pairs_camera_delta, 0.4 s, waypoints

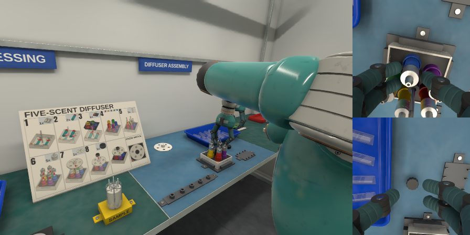R 324 45 974, -6 96 28, 72 24 -65, 29, tips 0 -24 146, 12 22 147, -12 22 147. L 213 120 837, -12 94 32, 71 31 -64, 24, tips 0 21 145, 12 -20 147, -12 -19 147. Base. Camera 436, 5 -96 -28

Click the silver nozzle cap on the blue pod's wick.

R: position x=-1 y=-1 z=+0 grip=+1 thumb thumb_x=+0 thumb_y=+0 thumb_z=+0 index index_x=+0 index_y=+0 index_z=+0 | L: position x=+1 y=-21 z=-6 rotation rx=-0.7 ry=-0.1 rz=+0.1 grip=-8 thumb thumb_x=+0 thumb_y=-4 thumb_z=+0 index index_x=+0 index_y=+5 index_z=+0 middle middle_x=+0 middle_y=+5 middle_z=+0 | base forward=+1 left=+0 turn_left=+0.0
